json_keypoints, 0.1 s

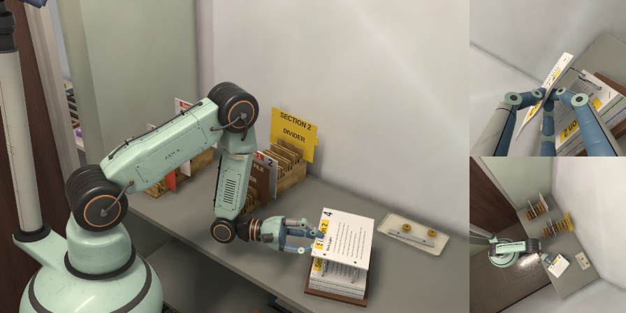R 359 -378 130, 35 -93 9, 3 -9 -100, 0, tips 0 -9 146, 5 5 145, -5 5 144. Base. Camera -505 -769 949, 67 52 -53, 61 -79 0
{"arm": {"points": [317.6, -266.0, 118.5, 358.8, -377.2, 139.5, 359.4, -378.9, 119.5], "thumb": [0.0, -9.2, 145.5], "index": [5.4, 4.7, 144.7], "middle": [-5.5, 4.7, 144.4]}, "base": [0.0, 0.0, 0.000]}

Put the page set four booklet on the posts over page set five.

{"arm": {"points": [320.1, -266.2, 110.0, 362.4, -375.0, 148.9, 363.3, -380.4, 94.2], "thumb": [0.0, 21.7, 122.6], "index": [-19.6, -20.3, 116.7], "middle": [17.5, -19.3, 120.4]}}
